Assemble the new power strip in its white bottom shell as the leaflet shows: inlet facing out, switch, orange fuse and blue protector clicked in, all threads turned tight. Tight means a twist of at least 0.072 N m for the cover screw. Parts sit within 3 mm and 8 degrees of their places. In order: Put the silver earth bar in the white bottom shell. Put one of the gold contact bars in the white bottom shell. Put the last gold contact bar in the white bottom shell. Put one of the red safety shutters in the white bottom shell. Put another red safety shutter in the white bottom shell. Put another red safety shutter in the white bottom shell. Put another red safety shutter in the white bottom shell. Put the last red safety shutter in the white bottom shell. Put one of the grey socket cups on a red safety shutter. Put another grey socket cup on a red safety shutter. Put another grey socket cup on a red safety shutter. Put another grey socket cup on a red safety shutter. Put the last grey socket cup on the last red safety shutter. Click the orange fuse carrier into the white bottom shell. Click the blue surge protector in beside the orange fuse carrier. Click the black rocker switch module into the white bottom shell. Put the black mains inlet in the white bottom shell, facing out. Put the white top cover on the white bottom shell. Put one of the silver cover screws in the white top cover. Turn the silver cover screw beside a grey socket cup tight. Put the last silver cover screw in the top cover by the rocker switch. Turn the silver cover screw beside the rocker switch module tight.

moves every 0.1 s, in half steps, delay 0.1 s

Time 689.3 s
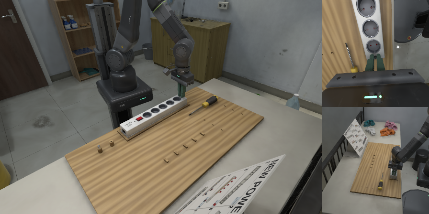C535 R524624447500600500450500586008e484488479

R498500499500548500500
hold
hold
R498500499500498500510
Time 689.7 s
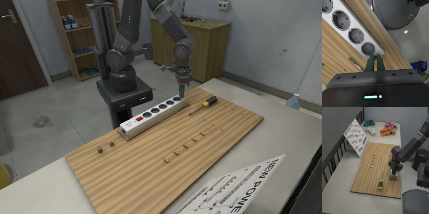C535 R524624447500600500491500600008e484488479

R498500499500500500506
hold
hold
hold
hold
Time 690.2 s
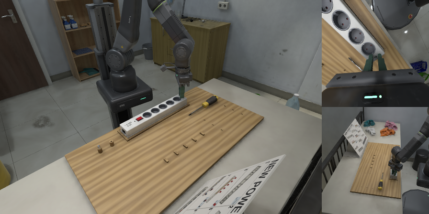C535 R524624447500600500491500600014e484488479

R499498502500490500500
R499498502500450500500
R497498501500406500500
R498500499500384500500
R498500499501380498500
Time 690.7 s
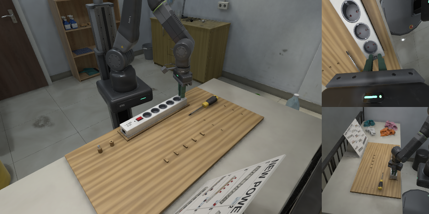C535 R524624447500600500456500590014e484488479

R500498500501378498500
R497498501500378500500
R497498501500380500500
R498500499500380500500
